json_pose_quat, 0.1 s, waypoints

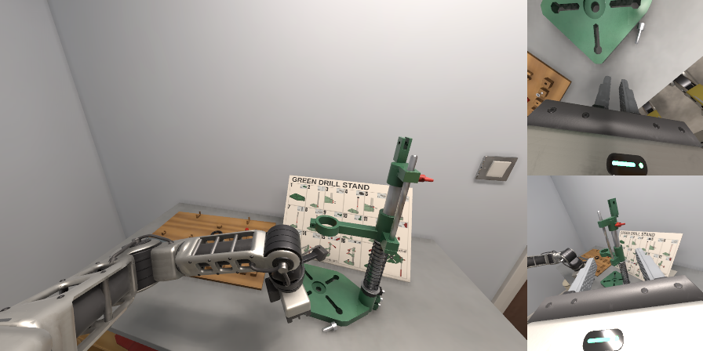R 411 -277 370, 60 80 -3, 80 -60 0, 70. L 408 82 83, 20 -8 -98, -81 -58 -12, 17. Base. Head 22 20. Camera 126 35 510, 87 36 -34, 38 -92 0
{"right": {"position": [0.411, -0.277, 0.370], "rotation": [0.310, -0.641, -0.322, -0.624], "gripper": 0.070}, "left": {"position": [0.408, 0.082, 0.083], "rotation": [0.012, -0.882, 0.458, -0.108], "gripper": 0.017}, "base": [0.000, 0.000, 0.000], "head": [0.391, 0.351]}

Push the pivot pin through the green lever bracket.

{"right": {"position": [0.410, -0.276, 0.371], "rotation": [0.312, -0.643, -0.324, -0.620]}, "left": {"position": [0.420, 0.035, 0.076], "rotation": [0.008, -0.890, 0.452, -0.053]}, "head": [0.386, 0.351]}
